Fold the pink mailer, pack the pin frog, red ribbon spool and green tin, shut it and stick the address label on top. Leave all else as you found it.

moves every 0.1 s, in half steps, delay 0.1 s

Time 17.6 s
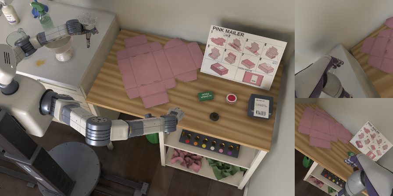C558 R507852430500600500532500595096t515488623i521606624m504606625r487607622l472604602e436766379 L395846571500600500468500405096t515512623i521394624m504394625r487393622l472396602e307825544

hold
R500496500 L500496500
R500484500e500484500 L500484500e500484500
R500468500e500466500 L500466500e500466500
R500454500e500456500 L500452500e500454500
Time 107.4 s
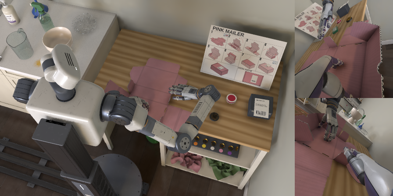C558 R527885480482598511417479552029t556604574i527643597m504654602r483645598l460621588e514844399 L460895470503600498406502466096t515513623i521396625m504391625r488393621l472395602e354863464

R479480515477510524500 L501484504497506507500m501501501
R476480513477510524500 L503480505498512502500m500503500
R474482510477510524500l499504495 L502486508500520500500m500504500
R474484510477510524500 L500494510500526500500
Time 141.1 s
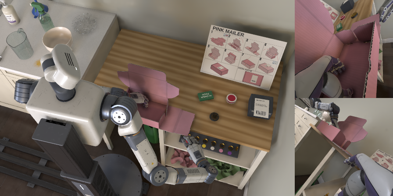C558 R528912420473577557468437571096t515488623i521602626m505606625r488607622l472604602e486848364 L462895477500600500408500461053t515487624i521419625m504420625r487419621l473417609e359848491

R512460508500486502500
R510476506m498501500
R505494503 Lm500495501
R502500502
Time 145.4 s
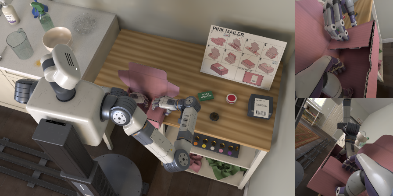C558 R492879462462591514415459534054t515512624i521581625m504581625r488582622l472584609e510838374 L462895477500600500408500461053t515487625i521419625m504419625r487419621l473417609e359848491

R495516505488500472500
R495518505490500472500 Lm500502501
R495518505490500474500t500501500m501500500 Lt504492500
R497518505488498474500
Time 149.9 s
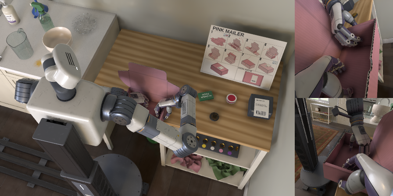C558 R495889458479589460408495539018t515533623i521565625m504567625r487570621l473569609e520836392 L463894477501600500408501461052t515487625i521420625m504420625r487419621l473417609e359848490

R502514502t504528488i500483494
R500516502t504529487i500483494m500490496 Lt500501499
R500520502t504530486i499482494m500489496r501497500l500498500
R502526502 Lm501500500
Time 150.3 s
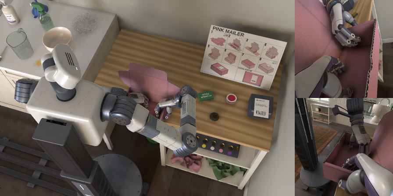C558 R495890458478589460408495538017t516533623i522564625m504567625r487569621l473568609e520836392 L462895477500600500408500461052t515486624i521420625m503419625r487419621l473417609e359848490

R502530502 L502502502
Rt502530487r500496499l499498500 Lt500500501
hold
Lm500501500
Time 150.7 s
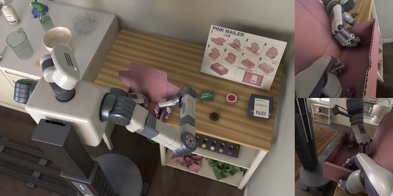C558 R495890458478589461408494538017t517532623i521564625m504566625r488568621l473567609e520837393 L462895476501600500408501461053t515487624i521420625m504419625r487419621l473417609e359848490

Rl500497500 Lt500499500
R502526500
R502516500
R502506498
R500496498
R500490498 Lt500498500m500499500
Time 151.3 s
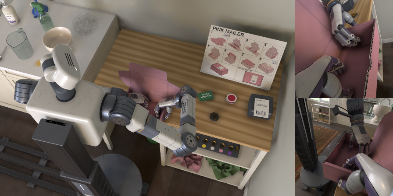C558 R495890458478589460407494538017t516533623i521564625m504566625r488568621l473567610e520836393 L462895477500600500408500461053t515488625i521420625m504420625r487419621l473417609e359848490

hold
R498494500t504528487i500484494r500498500l500497499
Rt504529487i500482493m500491497r500498500 Lt500500499
Lt500501500
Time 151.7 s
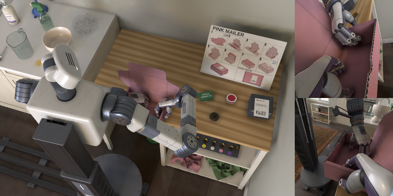C558 R495889457479589460408495539011t515536623i520561625m504563624r488565621l473565609e520836392 L463894477501600500408501461051t515486625i521421625m504420625r487419621l473417609e359848491

R500500502t504528487r500498500 Lt500501500i500498500m499499500
R500502502t504525488i499483494m501493498r500498500
R500508502r500498500
R500516502r500498500 Li501498500
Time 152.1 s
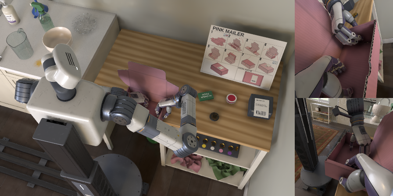C558 R495889458479589460408495538003t516540622i522559624m504559624r488562621l473562609e520835392 L463894477501600500408501461051t515486624i521420625m504419625r487419621l473417609e359848491

R500520502t504526487i498482492m500492497r500498500 Lm501500500
R500522502 Li500501500
R500530500t502527487r500498500
R502534500
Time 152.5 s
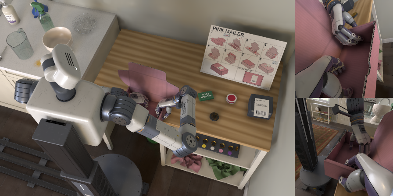C558 R495890458479590461408495538003t518540622i522558625m504558624r488560621l473562609e520836392 L462895477500600500408500461053t515487624i521419625m504419625r487419621l473417609e359848490

R502534500
Ri497483493r500498499
hold
hold
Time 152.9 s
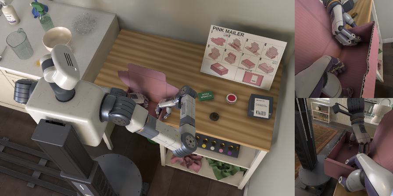C558 R495891458479590462407495538003t520540622i522558625m504558624r488559621l473562609e520837393 L462895476501600500408501461052t515487624i521420625m504419625r487419621l473417609e359848490

R500520498498504498500t499524489i500484494m500494498r500499500
R499508496502506498500t498517493i501488496m500496499
R499492494506506499500t498513496i501490497m500497499r500500501
R498478492510504500500t498509497i501492497m500497499l500501500 L500500502t500499500
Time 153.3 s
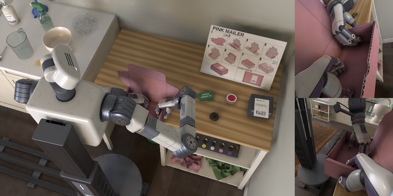C558 R495891458480591465408495538003t519540622i520559625m504559624r488559621l473562609e520836391 L462895477500600500408500461053t515488624i521420625m504419625r487419621l473417609e359848490

R498458492518504498500t498505498i500494498m500498499 L498496502
R501444494524504499500t498502499i500495498 L497496503500500502500i500499501m499500501
R505434493531504499500t499500500i500496499m501499499 L493500504i500498501
R509432494533504499500t502500500l500501501 L499500504
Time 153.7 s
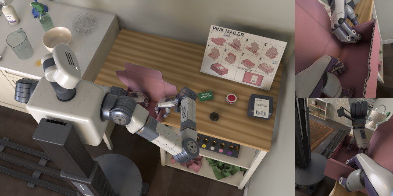C558 R494883457480595477409491540005t516539623i521560626m503560625r488560622l472563609e520831382 L463892477501600500408501462052t515487624i521420625m504419625r487419621l473417609e359848491

R511438495527502500500 L518500500502496498500
R511452502517502502500i500498499m500499500 L538500498505492493500i499502500
R511466512508502500500t501504499l500499500 L541502507505492493500i499501500
R511474522502502500500t498504499i500499499 L533502521503494495500
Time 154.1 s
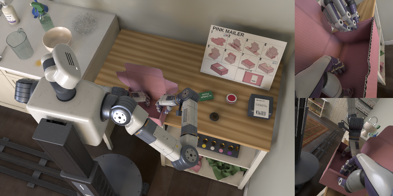C558 R496871458480598497410483540007t517536623i521557625m504559625r488560622l472564610e519828373 L466892477503600501409504459052t515487624i521420626m503420626r487419621l473417609e362848490

R513474538502510500500t497496502i500503501r500501500l500498500 L525502539
R511470549502518500500 L523500548e515482519
R506478536502514498500 L514500534i501500500
hold
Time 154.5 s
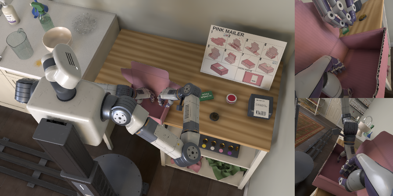C558 R499865464480598500412483544006t515537624i521558625m504559625r488560622l472563610e521827377 L472892483505600503410506457052t515487624i520420626m503420626r488419621l473417609e366846490

hold
R504482526502510500500 L507498521
R508466554503522497500 L516498544502500498500
R510458563505526497500 L520500555
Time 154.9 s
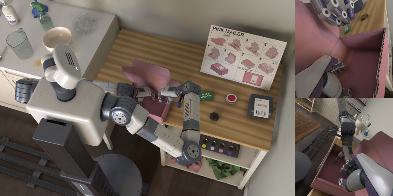C558 R499862469482598502415483550010t515534625i521560625m504559625r488560622l472562610e522827379 L474892487506600503410506457052t515487624i521420626m503420626r488419621l473417609e367845492

R507454560505528497500 L520500551
R502444547505530497500 L517498541
R497436533505532495500 L510498528500500500500
R493428532501532496500 L502500518
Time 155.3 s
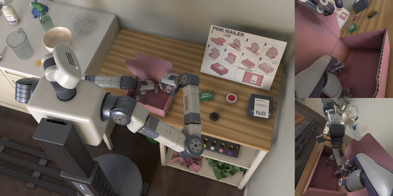C558 R501852481485599508427483566010t515534625i521560625m504559625r488560622l472562610e526826385 L478891498506600503410507457052t515487624i521420626m503420626r488419621l473417609e370842494

R492422537497528497500 L494502512498502502500
R491418543492524500500 L488504509497504505500
R490416545486522501500e552410558 L482502504497504505500
R493422543486520501500e542420560 L482502500499504504500
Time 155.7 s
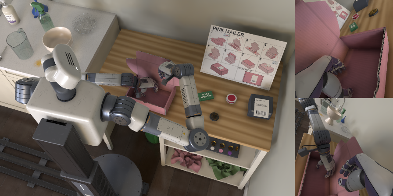C558 R499835489490599509442487580010t515534625i521560625m504559625r488560622l472562610e533817391 L477892501505600502409505458052t515487624i521420626m503420626r488419621l473417609e370841496

R498432535488518501500e516478572 L484500500499502504500
R495436534488516501500e499522588 L485502499499502504500
R495438540488514501500e496520599 L488504501498502502500
R496444546488512501500 L486508501497504503500
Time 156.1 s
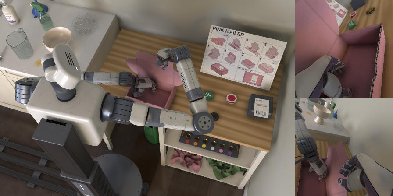C558 R498819497490599500454496588010t515534625i521560625m504559625r488560622l472562610e537809407 L473892501501600501408502460052t515487624i521420626m503420626r488419621l473417609e367840497

R498460546492510500500e496488575 L488514501e493496506
R499480541496506499500e495490552 L494518501
R502498534 L498522498500500502500
R503508532 L500524498
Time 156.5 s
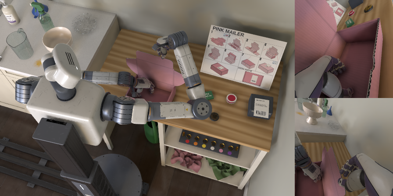C558 R497811506490599493460502592010t515534625i521560625m504559625r488560622l472562610e536808424 L471895501500600500408500462052t515487624i521420626m503420626r488419621l473417609e366840498

R503508522 L498524498m501499500
R505506511 Li500499500
hold
Lm501498500
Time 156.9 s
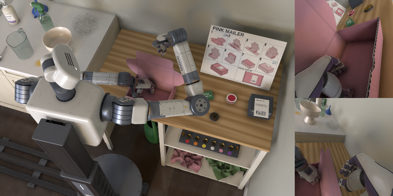C558 R497812511490599494460502592010t515534625i521560625m504559625r488560622l472562610e535809428 L471895501500600500408501462052t515488624i521421625m504420625r488419621l473417609e366840498

R502504500 Lt500498500i500498500
R503512495500502500500
R504522491
R503528487500502502500 L498524498m500499501
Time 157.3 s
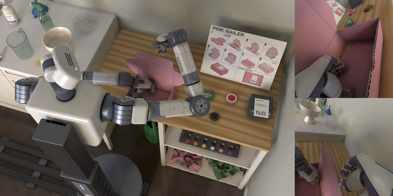C558 R497812510490599494460502592010t515534625i521560625m504559625r488560622l472562610e535810427 L471895501500600500408500462053t515488624i521420625m505420625r488419621l473417609e366840498

R503528485500502502500 Lt501498501
R500520482500502500500
R495516477 Lt501497501i501498501
R490510474502500500500 Lm499499501
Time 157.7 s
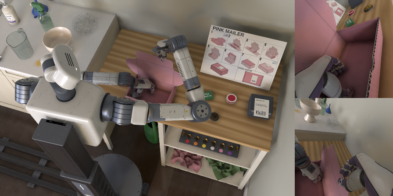C558 R497818506490599494462501593010t515534625i521560625m504559625r488560622l472562610e536810420 L471895501500600500408500462053t514488624i521420625m504420625r488419621l473417609e366840498

R489508470504500499500
R489506470504500499500 Li501497501
R490508472506500499500 Lt501497500
R492512475510500498500 Li501497500
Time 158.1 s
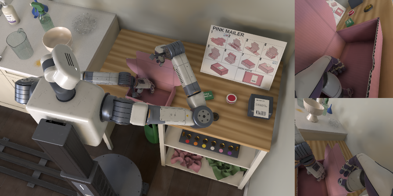C558 R494819499491600497462499593010t515534625i521560625m504559625r488560622l472562610e538808412 L471895501500600500408500462052t514487625i521420626m504420625r488419621l473417609e366840498

R495514479512500499500
R496516482514500499500e508452433 Lt502497500
R495518485514500499500e505452438
R493518485516500497500e495486450
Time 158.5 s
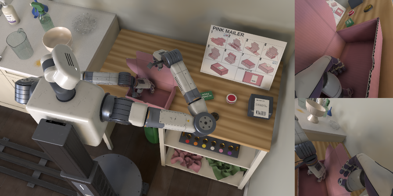C558 R493821495492600504462493592010t515534625i521560625m504559625r488560622l472562610e539802399 L471895501500600500408500462053t514487625i521420625m504420625r488419621l473417609e366840498

R492524483521500495500e475558452 Lt502496500m500499501
R493532479527500494500e452608443
R497538478529500493500e437614438
R498542482529500492500 Lt502496500m500499501
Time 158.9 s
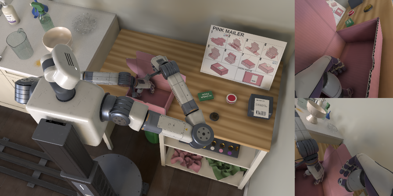C558 R490826491496597522462478590010t515534625i521560625m504559625r488560622l472562610e534811388 L471895501500600500407500462053t515487625i521420625m504420625r488419621l473417609e366840498

R497542488525500490500
R498542492523500491500
R501544496516500497500 Lt503496500
R502544498509498504500
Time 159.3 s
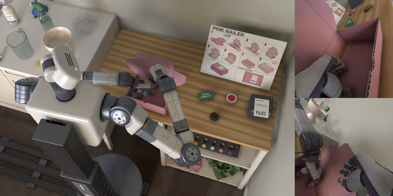C558 R490835488502591541460463584010t515534625i521560625m504559625r488560622l472562610e520828375 L471895501500600500407500462053t515487624i521420625m504420625r488419621l473417609e366840498

R503542503503498512500 Lm501499501
R506542507496500517500
R508542510492502518500
R511540512489506517500 Li500498500
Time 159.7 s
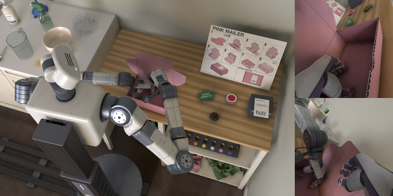C558 R489842488497590544461458582010t515534625i521560625m504559625r488560622l472562610e514831370 L471895501500600500407500462053t515487624i521419625m504419625r488419621l473417609e366840498

R512538516489512513500
R515536511490514508500 Lt503495500
R520522487493510504500 Li499498500m500499501
R526508461
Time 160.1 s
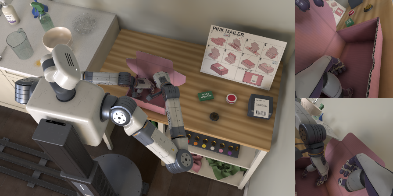C558 R491851490489592537472461588010t515534625i521560625m504559625r488560622l472562610e513834372 L471895501500600500407500462053t515487624i522419625m504419625r488419621l473417609e366840498

R529502448
R528502451
R518502469
Li500500501
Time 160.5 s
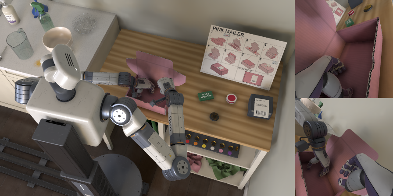C558 R496852480490593537474462589010t515534625i521560625m504559625r488560622l472562610e509829361 L471895501500600501407500462053t515487624i521419625m504419625r488419621l473417609e366840498

hold
hold
hold
hold
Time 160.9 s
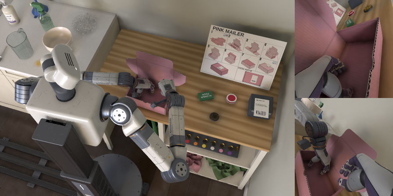C558 R497852478490593536474462589010t515534625i521560625m504559625r488560622l472562610e508829360 L471895501501600500407501462052t515487624i521419626m504420626r488419621l473417609e366840498

R504468518486496501500 Li500500499m500499500
R505432534471492500500
R506416544467490499500 Lt502495500
R503418542467490501500
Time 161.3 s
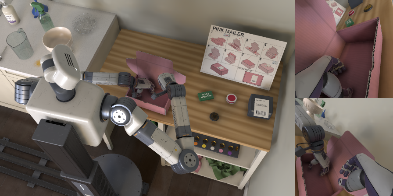C558 R497843482489597524470474592010t515534625i521560625m504559625r488560622l472562610e519823368 L471895501500600500407500462052t515487624i521419625m504419625r488419621l473417609e366840498

R502424536469492501500
R503434532473492500500
R505438532477494499500
R506438538482496500500e519316559 Li500501501
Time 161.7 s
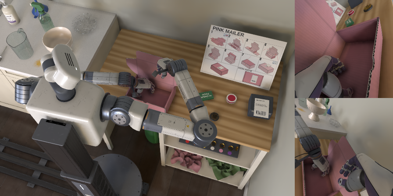C558 R497827488488599502464494593010t515534625i521560625m504559625r488560622l472562610e538796387 L471895501500600500407500462053t515487624i521419625m504420625r488419621l473417609e366840498

R504440546488496501500e499338560 Lm500499501
R502446557492498502500e489376562
R506460562 Lm500499501
R509490559500500500500 Li501501500
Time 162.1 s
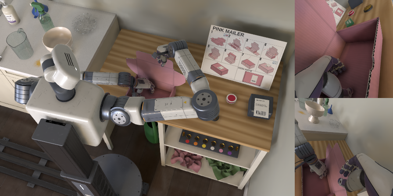C558 R497814498489599493462502593010t515534625i521560625m504559625r488560622l472562610e539761401 L471895501500600500407501462052t515487624i521419626m504419625r488419621l473417609e366840498

R511516551
R510526537
R507526523
R507524511
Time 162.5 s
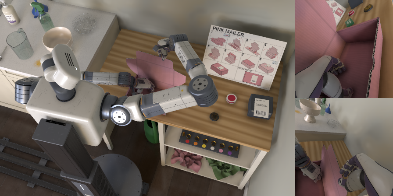C558 R498816507489599493462502593010t515534625i521560625m504559625r488560622l472562610e537753411 L471895501500600500407500462052t515487624i521419625m504420625r488419621l473417609e366840498

R505520503
R504514501 Lt502494500
hold
hold
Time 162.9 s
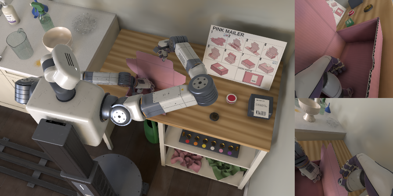C558 R499819508489599494462502593009t515534625i521559625m504559625r488560622l472562610e537753413 L471895501500600500408500462052t515487624i521419625m504420625r488419621l473417609e366840498

R498506490500500500500
R493508477502500500500 Li500502500
R490510472
R490510472502500500500
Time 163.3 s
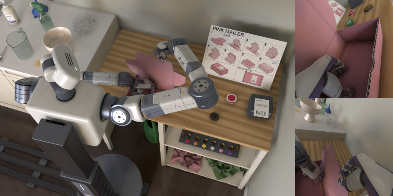C558 R497819505489599495463500593009t515534625i521558625m504559625r488560622l472562610e538755410 L471895501500600500407500462052t515487624i521419625m504420625r488419621l473417609e366840498

R492510471
R492512471502500498500i500502501
R493514471505500497500i500502501
R494518473512500497500
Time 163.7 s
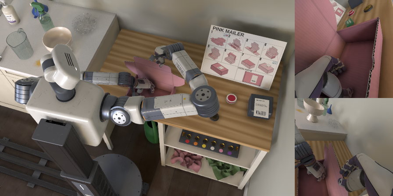C558 R494820498490600498463498593009t515534625i521558625m504559625r488560622l472562610e539759403 L471895501500600500407500462052t515487624i521419625m504419625r488419621l473417609e366840498

R494524475516500498500
R492530473520498498500i500503501
R491536477523498495500e490680447 Lm500500501
R493542477525500494500i500505501m500498500e466688448 Lt502495500
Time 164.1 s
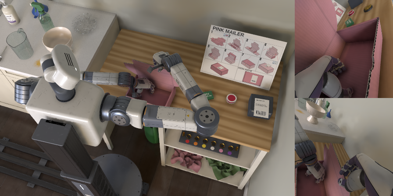C558 R492823493492599513462485591009t515534625i521556625m504561625r488560622l472562610e540779392 L471895501500600500407500462052t515486624i521419625m504419625r488419621l473417609e366840498

R495544479527502492500i500506501e447660444
R496550482527502492500i500508502m501495499
R497554486525500490500i500509502m501492498
R500564492519500492500i500510503m501492498
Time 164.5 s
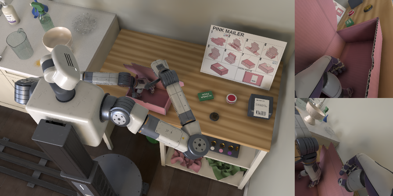C558 R490828489498593536461466586010t515534625i521555624m503565627r488560622l472562610e530814380 L471895501500600501408501462051t515486624i521420625m504419625r488419621l473417609e366840498

R504572499511500495500i500511503m501490497
R506574507504500501500i500514504m502489497 Lt503500500m501502500
R501570512496500509500i501519505m502489496 Lt503506501i500499500
R499566515489500515500i501524506m502488496 Lt504509501m501503500
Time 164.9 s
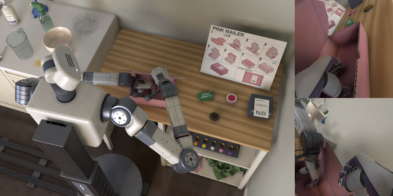C558 R491837487499588547460456581006t515534625i520546621m503565627r488560622l472562610e519825370 L472895501500600501408501462043t514477623i521421625m503418625r488419621l473417609e366840498

R504570520484502518500i501528507m502486495 Lt504510502i500499500
R513564524484506518500i501529507m502484494 Lt503510501
R517572519479512515500i501530506m502480492 Lt505512501
R522582524475516510500i501532506m502477492 Lt505514501i501501500
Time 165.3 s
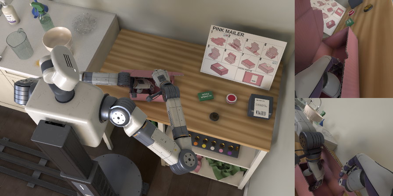C558 R489842488489589545467455583010t515534625i521549622m503570628r488561622l472562610e518826369 L470895501500600501408501462045t514479623i520418625m504420625r488419621l473417609e366840498

R532578507477512507500i501534506m502474491r500498500 Lt505513501i501502500
R543572482i501537506m502472490r500496499 Lt506514501i501503500
R510508516498500500500i500535504m503467488 L508510508t507515501
Rm503457485r501484497 Lt509517501m501500501
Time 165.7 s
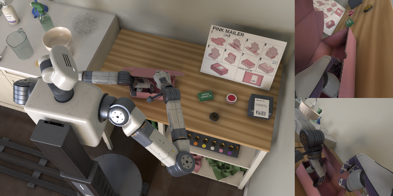C558 R491845486489589543472455585021t515534625i522561626m502581630r487572624l472562610e516826366 L470894502500600499407500463046t511481624i521419625m504420625r488419621l473417609e367839498

Rm502458483r501486497 Lt508514500
Rm500460481r501487496 Lt507506500i500498501m500497501
Rr502487495 Lt507505500i499497501m500496501
Rm501498499r500511501l501511500 Lt502498500i499501500m500499500
